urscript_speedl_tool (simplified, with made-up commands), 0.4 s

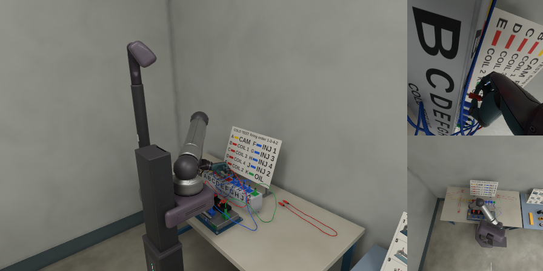R 138 779 1438, 68 40 -61, 68 -5 73, 2, tips 17 34 106, 19 57 108, 6 45 62, -10 43 56, -22 42 51. Base. Camera 903, -1 32 95, 100 4 0

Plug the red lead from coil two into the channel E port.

speedl(in_tool([0.020, -0.004, 0.010, -0.04, -0.01, 0.09]), a=5)
rq_move(255)
set_thumb([0.003, 0.012, -0.007])
set_index([0.004, -0.011, -0.009])
set_middle([0.000, 0.000, 0.003])
set_ring([0.000, 0.000, 0.000])
set_little([0.000, 0.000, 0.000])
set_base([0.000, 0.000, 0.000])
